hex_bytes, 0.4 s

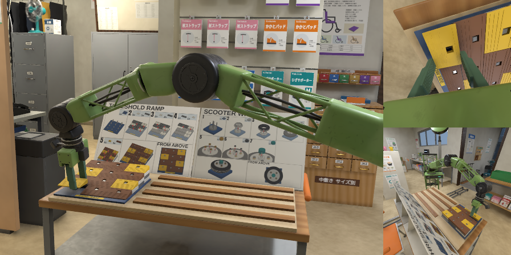R -365 429 1220, 5 98 20, 23 -21 95, 56. Base. Camera 478, 1 19 98, 100 -3 0

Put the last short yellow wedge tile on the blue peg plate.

8097F787B8018067E48CF800800800
